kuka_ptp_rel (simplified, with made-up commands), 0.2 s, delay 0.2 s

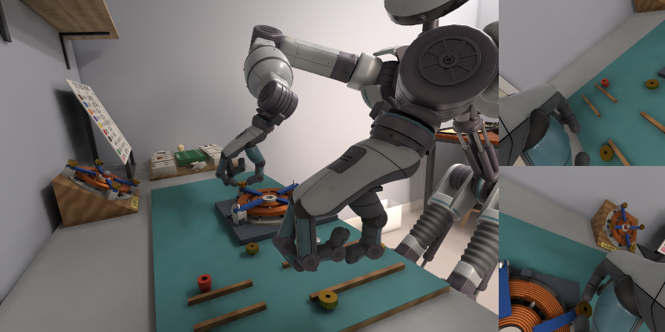R joints 150 31 -126 117 66 -73 113, 716 -93 69, -2 -2 -100, 92 -40 -1, 13, tips 25 34 132, 26 80 135, 9 56 78. L joints 145 70 -118 112 72 -51 40, 737 358 89, 0 0 -100, -99 16 0, 19, tips 24 -31 133, 25 -86 135, 9 -54 93. Torso joints 362. Base. Camera 923 626 313, -30 -92 -25, -94 33 -9

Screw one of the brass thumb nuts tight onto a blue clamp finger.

R: PTP_REL {A1 0.76, A2 2.47, A3 -1.93, A4 -1.65, A5 3.90, A6 12.48, A7 -19.92}
R: GRIP(12.5)
R: SET_thumb({thumb_x -0.1, thumb_y 1.0, thumb_z 0.0})
R: SET_middle({middle_x 0.0, middle_y -0.7, middle_z 2.6})
L: PTP_REL {A1 -0.09, A2 -0.05, A3 -0.04, A4 -0.07, A5 -0.02, A6 0.08, A7 0.01}
L: GRIP(19.4)
